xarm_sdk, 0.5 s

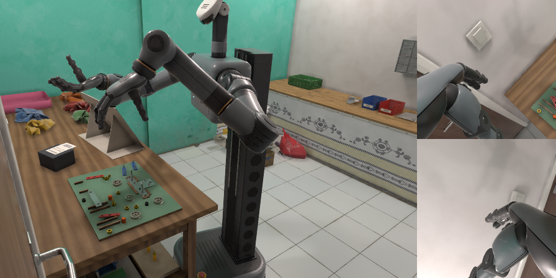R 646 -22 1287, 67 10 74, 48 69 -53, 96, tips 17 -13 122, 29 106 123, 6 107 125, -18 107 121. L 488 360 1217, 0 0 -100, -100 0 0, 96, tips 17 13 122, 29 -106 123, 6 -107 125, -18 -107 121. Base. Camera 569 1180 1511, -35 -85 -40, -93 37 3
right.set_servo_cartesian([646.2, -22.5, 1286.6, -35.9, 24.5, -51.4])
right.set_gripper_position(850)
right.move_thumb(16.9, -12.7, 121.9)
right.move_index(29.1, 106.0, 123.5)
right.move_middle(5.6, 107.0, 124.6)
right.move_ring(-18.0, 106.8, 121.1)
left.set_servo_cartesian([487.9, 360.0, 1216.9, 179.9, -0.1, -90.0])
left.set_gripper_position(850)
left.move_thumb(16.9, 12.7, 121.9)
left.move_index(29.1, -106.0, 123.5)
left.move_middle(5.6, -106.9, 124.6)
left.move_ring(-18.0, -107.0, 121.0)
base.move(0.0, 0.0, 0.0)

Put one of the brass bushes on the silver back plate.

right.set_servo_cartesian([647.9, -108.2, 1100.5, -195.0, 71.5, -226.0])
right.move_thumb(16.8, -12.7, 121.9)
left.set_servo_cartesian([487.8, 360.1, 1217.1, 180.0, -0.1, -90.0])
